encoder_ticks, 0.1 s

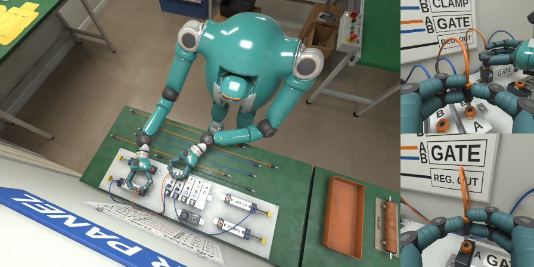R joints 30 20 3 76 75 -22 29, 682 -258 103, 94 34 -8, 35 -93 9, 4, tips 0 -13 130, 12 7 130, -12 10 132. L joints 39 1 -47 81 -44 -37 148, 566 -146 103, 90 -42 -11, -43 -89 -15, 5, tips 0 13 130, 12 -9 130, -12 -11 131. Torso joints 483. Base. Camera 651 75 955, -35 -19 -92, -36 93 -5
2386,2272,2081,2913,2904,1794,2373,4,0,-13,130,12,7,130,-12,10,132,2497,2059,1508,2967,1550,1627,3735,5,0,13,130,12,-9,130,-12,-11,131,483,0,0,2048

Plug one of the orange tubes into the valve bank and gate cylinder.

2384,2273,2081,2914,2907,1793,2370,0,0,-4,125,12,2,128,-12,2,127,2495,2058,1509,2964,1546,1629,3737,0,0,7,126,12,-5,128,-12,-5,128,483,0,0,2048
